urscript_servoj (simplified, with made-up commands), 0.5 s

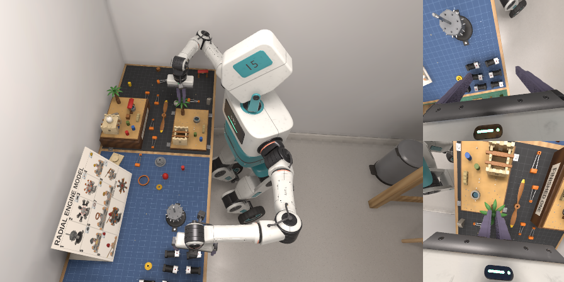R joints 101 86 -80 135 -74 104 -15, 287 -334 153, 0 1 -100, 91 -41 0, 12. L joints 127 60 -124 85 -72 91 -99, 480 421 168, 0 0 -100, -88 47 0, 128. Torso joints 298. Base. Camera 538 615 1314, -23 -48 -85, -93 37 4
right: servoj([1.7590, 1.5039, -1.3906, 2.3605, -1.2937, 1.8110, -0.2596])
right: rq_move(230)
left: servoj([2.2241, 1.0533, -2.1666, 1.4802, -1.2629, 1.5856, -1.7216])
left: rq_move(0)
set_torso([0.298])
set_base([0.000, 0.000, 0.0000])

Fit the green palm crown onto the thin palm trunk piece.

right: servoj([1.7380, 1.5385, -1.4012, 2.3680, -1.3222, 1.7983, -0.2935])
right: rq_move(240)
left: servoj([2.2246, 1.0530, -2.1669, 1.4810, -1.2638, 1.5855, -1.7208])
